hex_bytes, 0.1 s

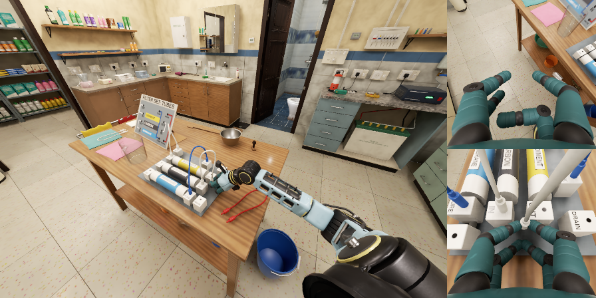R -41 527 467, -60 71 37, 53 -1 85, 7, tips 18 -6 129, 19 17 130, -19 6 130, -19 -4 130. L -568 258 159, -33 74 58, 88 1 48, 32, tips 19 24 131, 19 -24 131, -19 -37 131, -19 -22 84. Base. Head -29 35. Camera 570, 0 57 82, 100 0 0

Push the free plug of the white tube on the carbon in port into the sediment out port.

89F837783800800800FFF800800800800800800800800800800800800800800800800800800B57800800800800800800800800800800800800800800800800800
